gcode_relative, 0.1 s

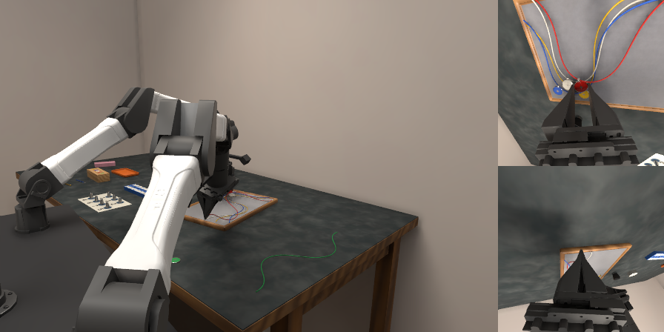R 431 146 55, 23 39 -89, -39 88 28, 0. L 626 324 46, 21 10 -97, -92 -32 -23, 24. Camera -28 -618 394, 60 77 -23, 79 -61 1

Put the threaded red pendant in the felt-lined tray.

T1 G91 G1 X2.6 Y3.9 Z0.8 A1.1 B-0.3 C-0.9 S0.0
T2 G91 G1 X0.3 Y0.1 Z0.1 A0.0 B0.0 C0.0 S22.6
